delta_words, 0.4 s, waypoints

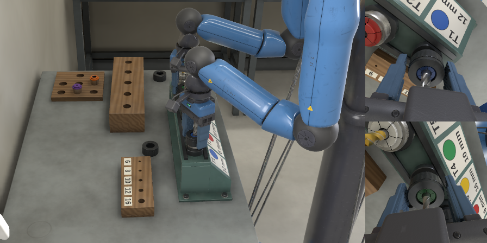R 39 791 1397, 0 100 0, 98 0 -22, 56. L 61 790 1143, -1 100 0, 55 0 -84, 56. Base. Camera 947, 2 54 84, 100 -4 0

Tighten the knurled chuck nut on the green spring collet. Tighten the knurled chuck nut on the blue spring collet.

R left 1 down 1 ccw 51 L right 1 ccw 47 B500500500
